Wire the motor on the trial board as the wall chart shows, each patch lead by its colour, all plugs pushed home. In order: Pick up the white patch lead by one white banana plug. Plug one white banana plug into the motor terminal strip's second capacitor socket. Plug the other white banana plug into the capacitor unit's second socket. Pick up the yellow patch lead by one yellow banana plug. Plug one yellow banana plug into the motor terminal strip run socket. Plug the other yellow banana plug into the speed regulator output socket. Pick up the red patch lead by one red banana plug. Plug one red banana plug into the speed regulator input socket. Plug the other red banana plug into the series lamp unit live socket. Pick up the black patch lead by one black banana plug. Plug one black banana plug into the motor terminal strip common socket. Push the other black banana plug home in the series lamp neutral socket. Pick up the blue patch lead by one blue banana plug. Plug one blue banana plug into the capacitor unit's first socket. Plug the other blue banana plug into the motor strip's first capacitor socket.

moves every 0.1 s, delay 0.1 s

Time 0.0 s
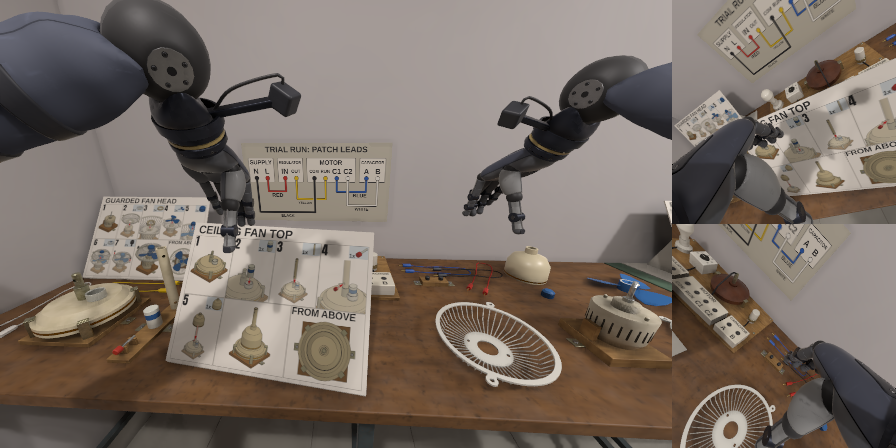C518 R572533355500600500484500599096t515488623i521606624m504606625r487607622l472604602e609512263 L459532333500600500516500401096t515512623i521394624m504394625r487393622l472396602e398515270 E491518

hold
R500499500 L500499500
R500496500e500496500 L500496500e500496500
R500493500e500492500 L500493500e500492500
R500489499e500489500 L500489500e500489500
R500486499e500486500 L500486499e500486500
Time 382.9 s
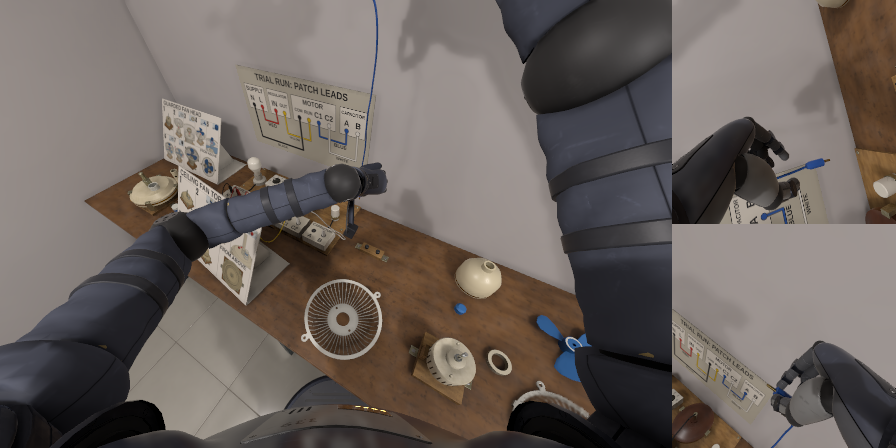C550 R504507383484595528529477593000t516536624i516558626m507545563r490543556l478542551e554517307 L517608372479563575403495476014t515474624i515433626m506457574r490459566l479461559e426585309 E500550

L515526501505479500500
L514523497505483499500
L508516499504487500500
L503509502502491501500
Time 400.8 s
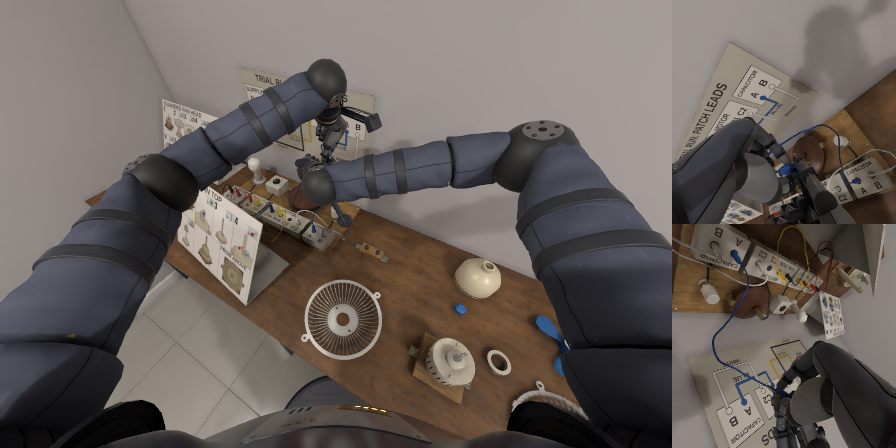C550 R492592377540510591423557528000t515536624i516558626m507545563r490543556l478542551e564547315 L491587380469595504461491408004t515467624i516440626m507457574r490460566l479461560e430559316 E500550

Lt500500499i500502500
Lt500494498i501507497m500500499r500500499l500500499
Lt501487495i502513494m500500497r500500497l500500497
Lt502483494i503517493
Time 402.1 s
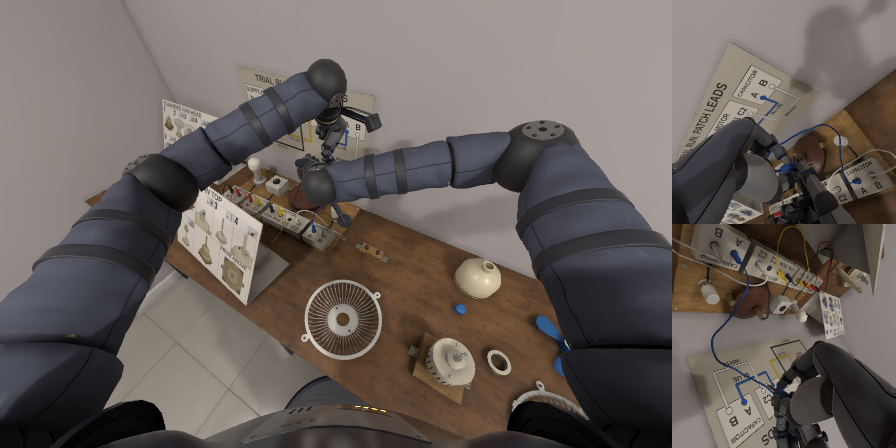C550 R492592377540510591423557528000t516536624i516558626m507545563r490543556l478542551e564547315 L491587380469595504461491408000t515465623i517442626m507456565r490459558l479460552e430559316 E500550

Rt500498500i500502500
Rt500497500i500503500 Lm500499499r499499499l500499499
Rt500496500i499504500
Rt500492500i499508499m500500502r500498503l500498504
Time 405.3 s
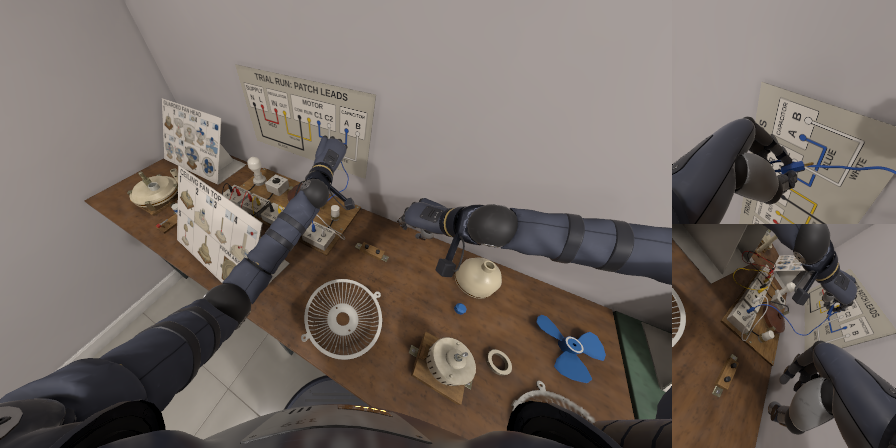C550 R548618340512593534426486565014t515526624i515567625m506543574r490540566l479540559e628557269 L493602405484544588446571455001t516465624i517443625m507455563r490457556l478458551e442616289 E500550

R511475510496521513500 L461533501491482507500e493502498
R511473510497520513500 L463534498489484508500e495503497
R511473510498518514500 L466537494487486509500e497503496
R511474509499517514500 L468539492486487509500t503485495e498503497
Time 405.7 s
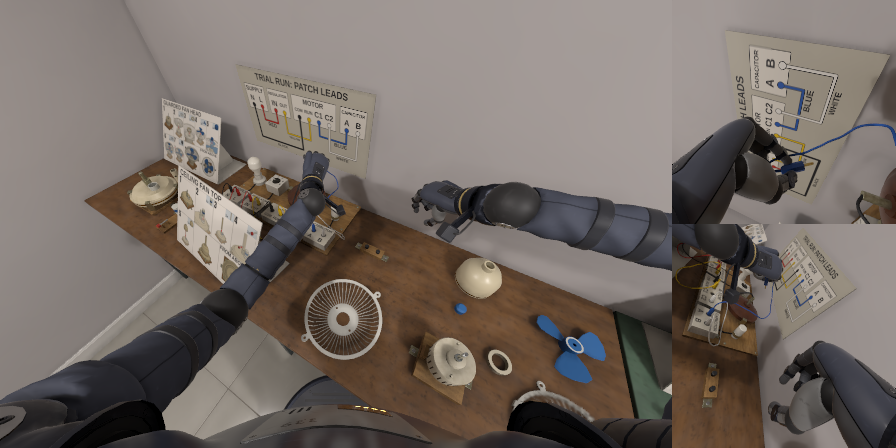C550 R553607345502597526454478586014t515526624i515567625m506543574r490540566l479540559e629555266 L476617404457552574453557433001t516465624i517443625m507455563r490457556l478458551e440618287 E500550

R511474508499516513500 L470540490484489509500
R510474508500514513500 L472540489483490509500
R509476507500512513500 L473541488483492509500
R509478506500511512500 L477542488483493508500
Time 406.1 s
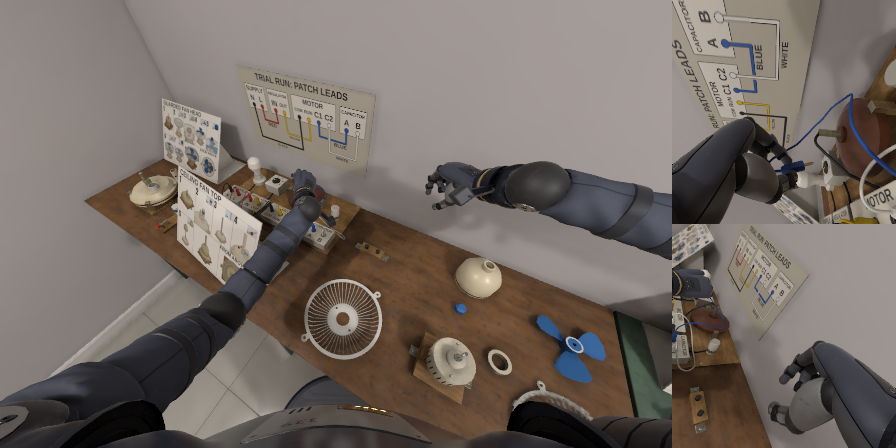C550 R557595348488596526480472594014t515526624i515567625m506543574r490540566l479540559e631554262 L462635399439560552459533415001t517465624i517443625m507455563r490457556l478458551e439619285 E500550

R508481505500510511500 L481538488485495507500
R507484504501508509500 L486533490488497505500
R505489503501505507500 L490527493492498504500
R502494502500503505500 L495521495495498502500
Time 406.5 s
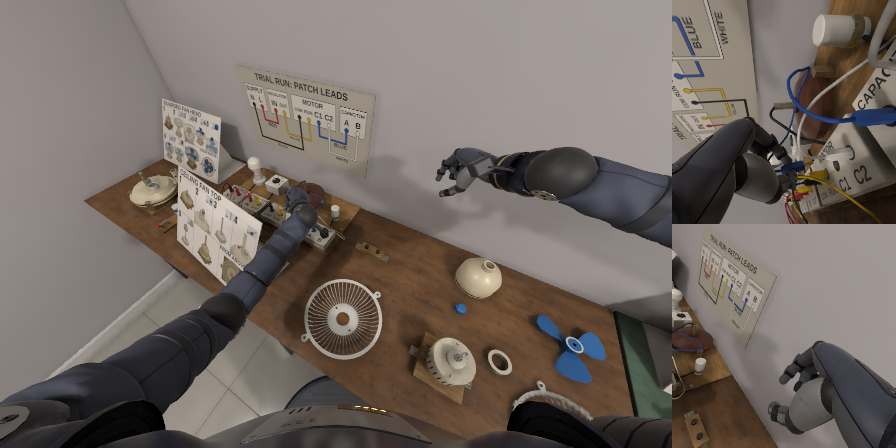C550 R560587350477593529498469595014t515526624i515567625m506543574r490540566l479540559e632553258 L453651394430562535463511408001t517465624i517443625m507455563r490457556l478458551e439620285 E500550

R501498501 L498511497
L499503499499500500500
hold
hold
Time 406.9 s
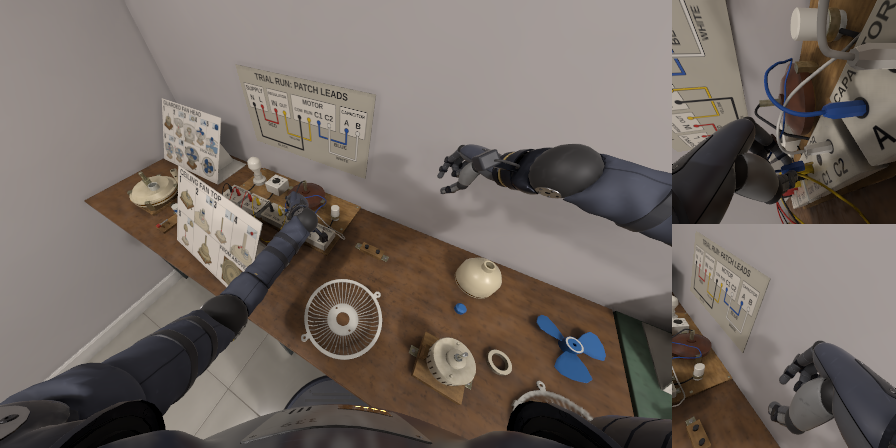C550 R560586351474592529500470595014t515526624i515567625m506543574r490540566l479540559e632553258 L453655393429562533463507407001t517465624i517443625m507455563r490457556l478458551e440620284 E500550

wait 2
L500503501
L500506502
L500506502
L500506502
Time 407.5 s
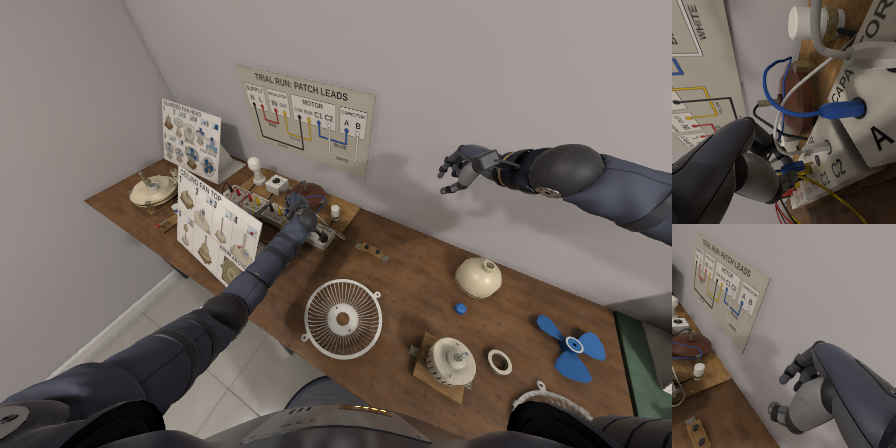C550 R560586351474592529500470595014t515526624i515567625m506543574r490540566l479540559e632553258 L453656393429563533464507407001t517465624i517443625m507455563r490457556l478458551e440619285 E500550

L501505501t500484495i501517493
L500505500
L500503500
L500502501
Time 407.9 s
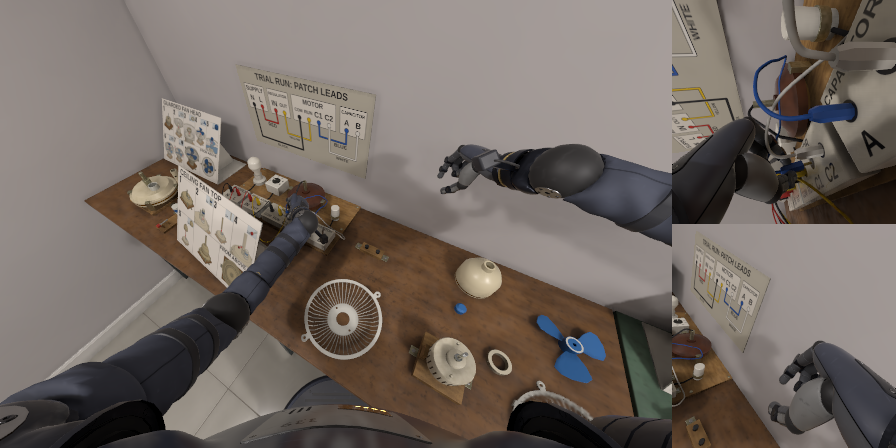C550 R560586351474592529500470595014t515526624i515567625m506543574r490540566l479540559e632553258 L453659394429562533463507407001t515465624i516443625m507455563r490457556l478458551e441619285 E500550

hold
L500501500
hold
hold
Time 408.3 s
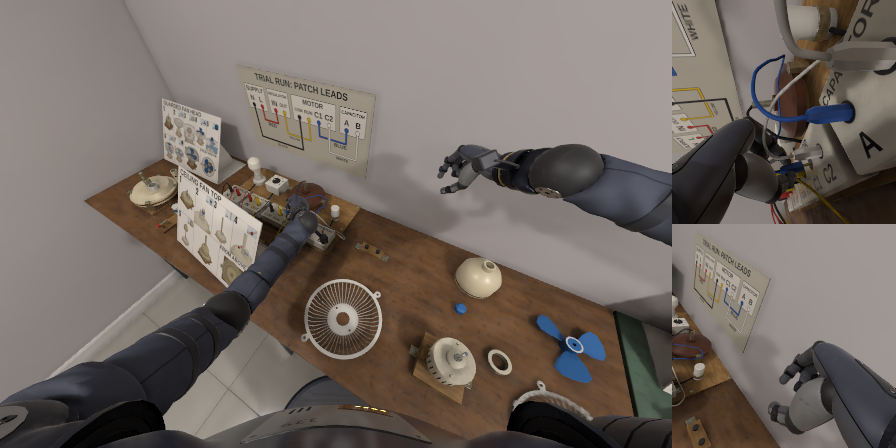C550 R560586351474592529500470595014t515526624i515567625m506543574r490540566l479540559e632553258 L453659394429562533463507407001t515465624i516443625m507455563r490457556l478458551e441619285 E500550

L500503499t503474489i505526487r500500501l500500501
L500507498t505464481i508536479
L499510498t506463481i508537478
L498510497500500500500t506464481l501500500
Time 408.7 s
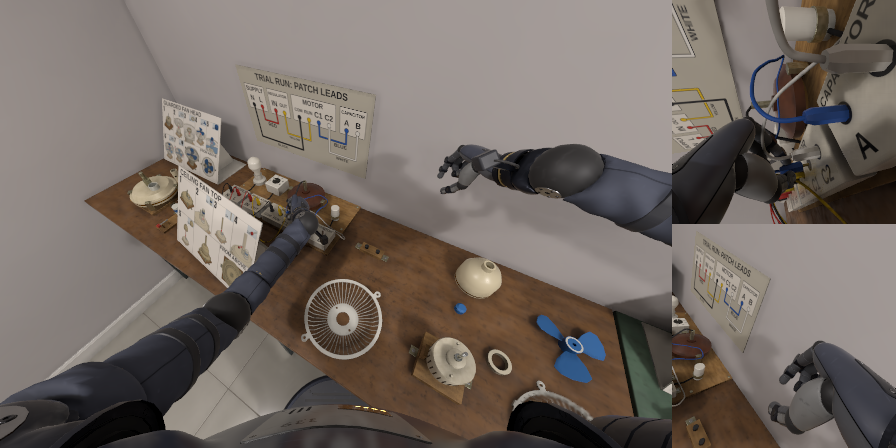C550 R560586351474592529500470595014t515526624i515567625m506543574r490540566l479540559e632553258 L453660394429562533463507407000t514464624i516443625m507455563r490457556l478458551e441619285 E500550

R499500500 L497508498r500500499
L496509498500499499500t506464480i508538477
L496509498500499499500
L498509498
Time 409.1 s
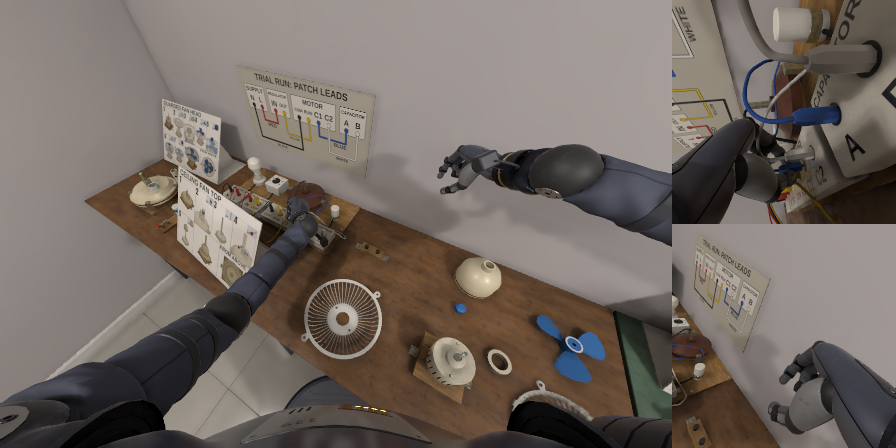C550 R560586351474592530500469595014t515526624i515567625m506543574r490540566l479540559e632553258 L453662394429562534463509407000t513463623i516442625m507455563r490457556l478458551e441620285 E500550

L499509497500500500500
L500509496
L499510496500499499500
L498510495
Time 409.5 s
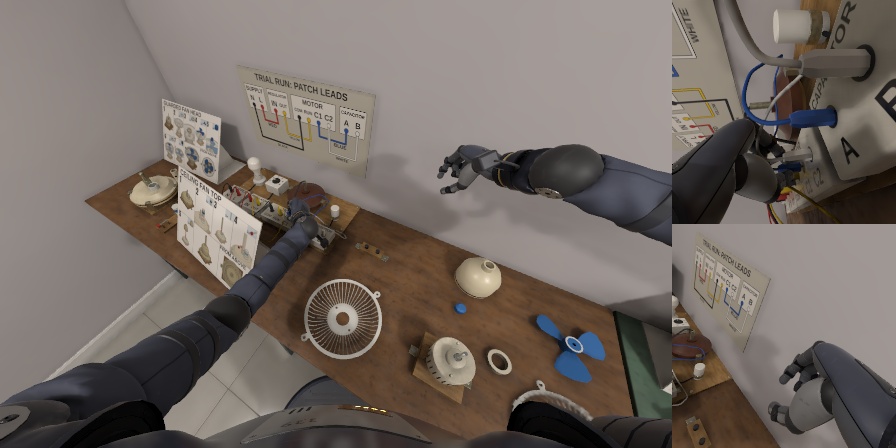C550 R560586351474592530500469595014t515526624i515567625m506543574r490540566l479540559e632553258 L453662394430562536463511408000t512461623i516441626m507455563r490457556l478458551e441620284 E500550

L496510495499500500500
L494510496499500500500
L494510498499499499500
L494511500499499499500
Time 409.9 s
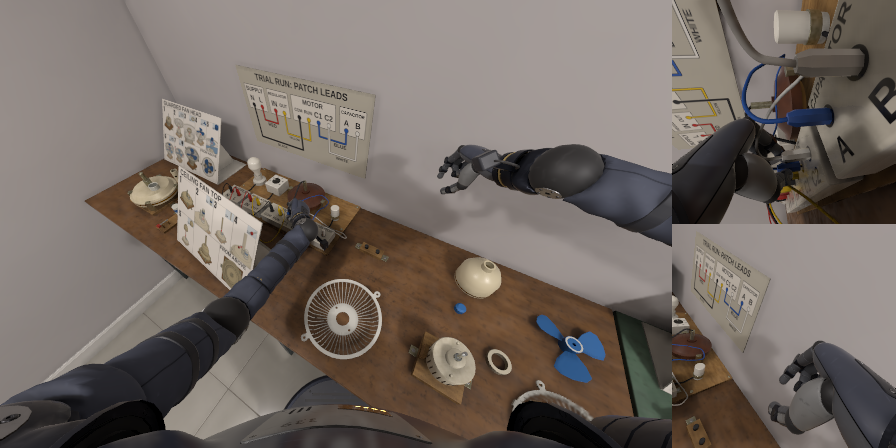C550 R560586351474592530500469595014t515526624i515567625m506543574r490540566l479540559e632553258 L453662393430561537463513408000t511460622i516440626m507455563r490457556l478458551e440621284 E500550

L496511501
L497510501499499500500
L498510501
L500510500
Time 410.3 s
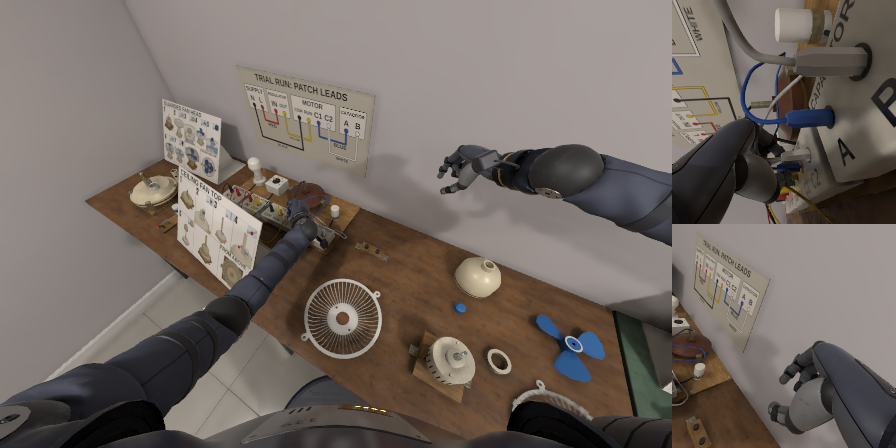C550 R560586351474592530500469595014t515526624i515567625m506543574r490540566l479540559e632553259 L453663395430561537463515408000t510460622i516441626m507455563r490457556l478458551e441620285 E500550

L500510498
L499510497499500499500
L498510497
L496510498
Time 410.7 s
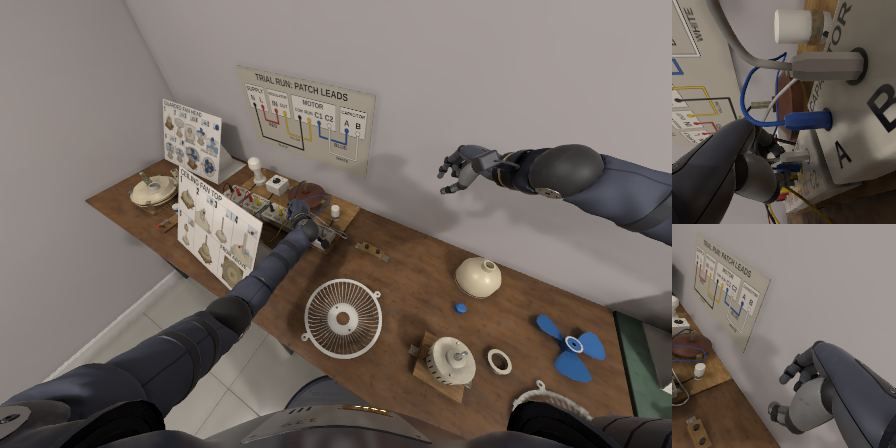C550 R560586351474592530500469595014t515526624i515567625m506543574r490540566l479540559e632553258 L454663394431561538464516408000t510460622i516441626m507455563r490457556l478458551e441621284 E500550

hold
hold
hold
L497503500499500500500
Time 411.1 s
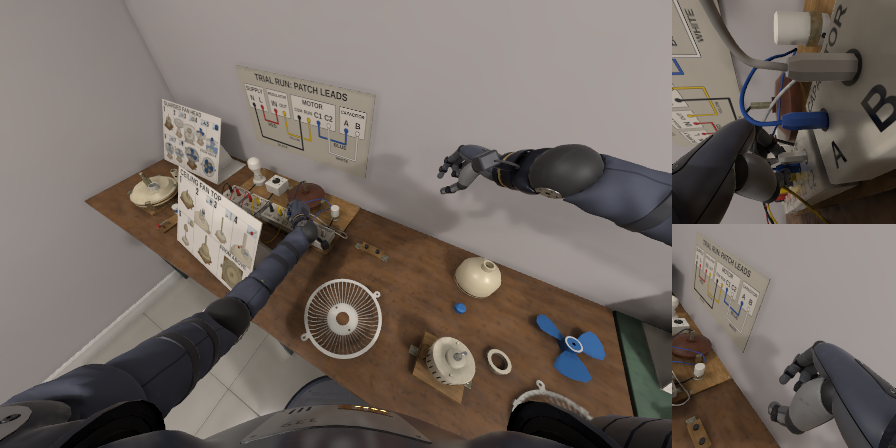C550 R560586351474592530500469595014t515526624i515567625m506543574r490540566l479540559e632553258 L453663394431561538463516408000t510459622i516442626m507455563r490457556l478458551e441621284 E500550

L496504499498499500500t509469484i508539477
Lt507478490i505529485m500500502r500501502l500501501
Lt505499499i501508496m500503505r500501503l501502503
Lt505513502i499493499m499501509r500502508l501502507
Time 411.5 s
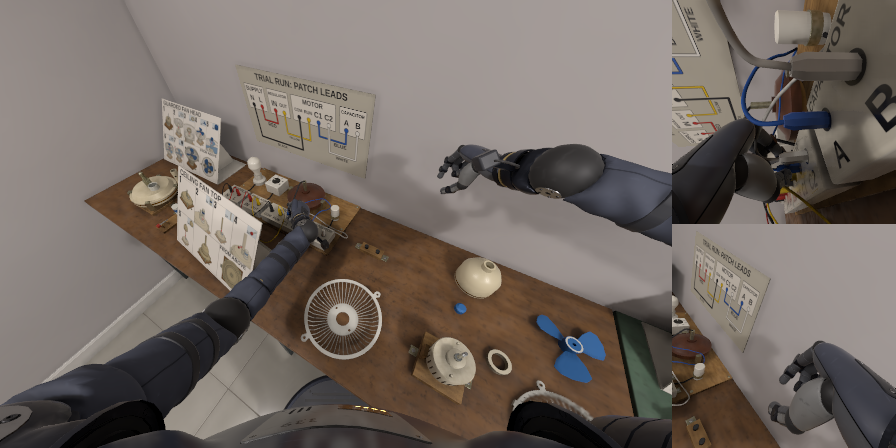C550 R560586351474592529500470595014t515526624i515567625m506543574r490540566l479540559e632553258 L453663394431562538464515408000t510460622i517442625m507455564r490458557l478459552e441621283 E500550

Lt505514502i499490500m499501508r500501505
Lt503514502i498489501
Lt501506501i499492501m500500502r500500502l500500502
Lt500501500i500498500m500500502
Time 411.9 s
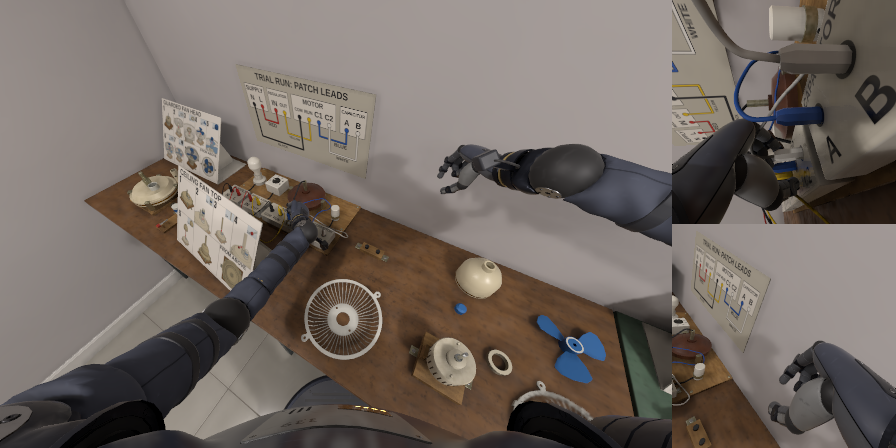C550 R560586351474592529500470595014t515526624i515567625m506543574r490540566l479540559e632553257 L453665393431562537464514408015t515474624i515432625m506457573r490459563l479461558e441621283 E500550

Li500502500r500500502
R500500500 Lr500500502
hold
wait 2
L504492496500501500500
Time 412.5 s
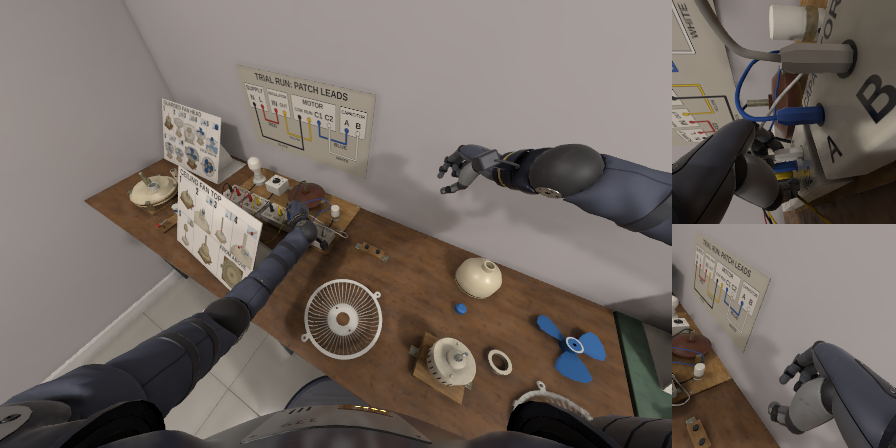C550 R560586351474592529500470595014t515526624i515567625m506543574r490540566l479540559e632553258 L453665393431562536464514408015t516474624i515432626m506457574r490460566l479461559e441621283 E500550

L509484493
L510478491500502500500
L511473491
L512471490499501500500
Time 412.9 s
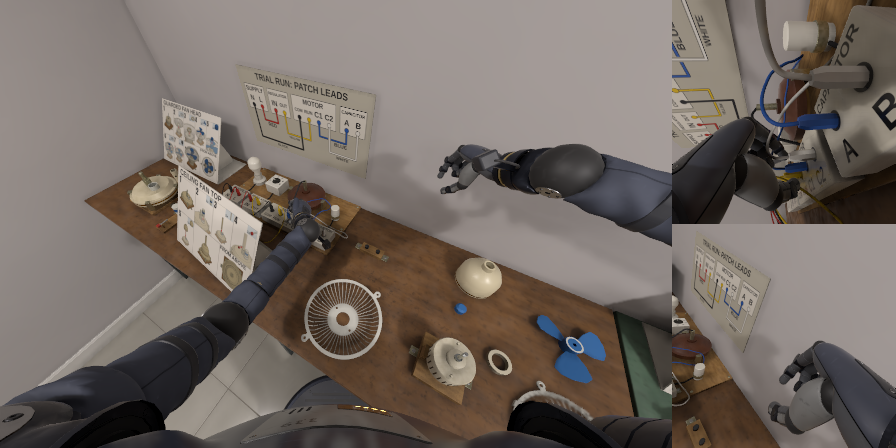C550 R560586351474592529500470595014t515526624i515567625m506543574r490540566l479540559e632553258 L456658391431562538462514408015t516474624i515432625m506457574r490460566l479461559e440622281 E500550

L514473490499501501500
L520482490500500501500
L525492490500498500500
L522501492500497500500
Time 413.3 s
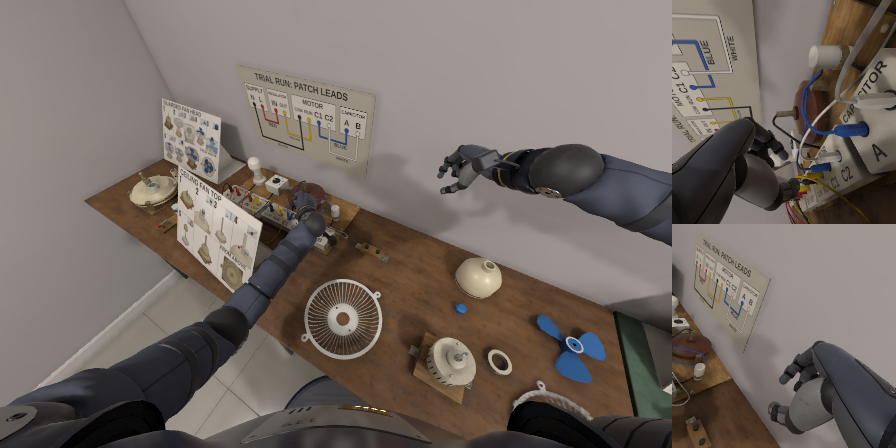C550 R560586351474592529500470595014t515526624i515567625m506543574r490540566l479540559e632553258 L463647386432562538461514409015t516474624i515432625m506457574r490460566l479461559e442624279 E500550

L516506495e507498503
L508505497501499500500e500498503
hold
hold
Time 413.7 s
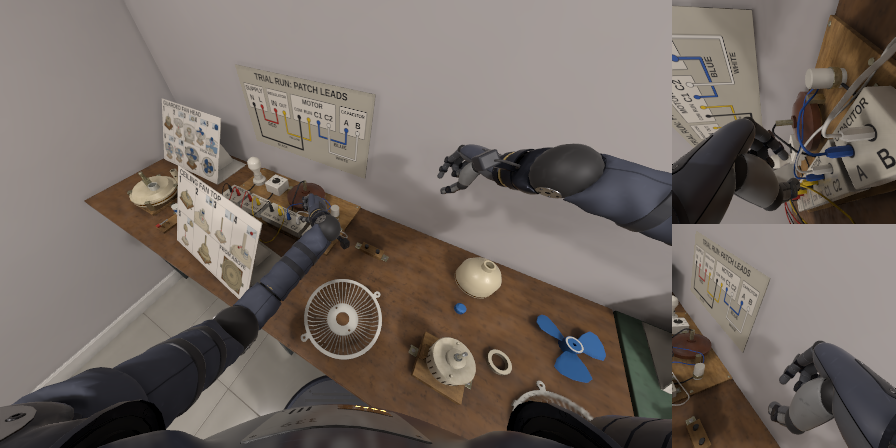C550 R560586351474592529500470595014t515526624i515567625m506543574r490540566l479540559e632553258 L470648384430562537464514408015t516474624i515432626m506457574r490460566l479461559e445623280 E500550

hold
L501491498501501497500
L502480496503501494500
L500473494506503490500e480503497
